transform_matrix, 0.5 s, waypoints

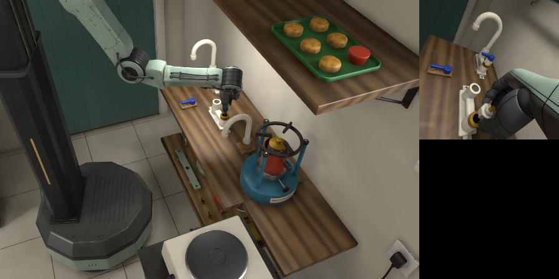R 623 -7 875, 1 0 -100, 26 97 0, 26, tips 19 33 149, 31 78 150, 8 79 149, -14 52 67. Base. Camera 396 -1163 1899, 10 68 -72, 99 -9 5
matrix: -0.966 0.258 0.009 0.623 0.258 0.966 0.001 -0.007 -0.008 0.003 -1.000 0.875; gripper: 0.026; thumb: 0.019 0.033 0.149; index: 0.031 0.078 0.150; middle: 0.008 0.079 0.149; ring: -0.014 0.052 0.067
base: 0.000 0.000 0.000

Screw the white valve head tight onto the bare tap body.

matrix: -0.968 0.249 0.000 0.621 0.249 0.968 0.000 -0.008 0.000 0.000 -1.000 0.875; gripper: 0.011; thumb: 0.022 0.056 0.142; index: 0.029 0.066 0.146; middle: 0.008 0.069 0.145
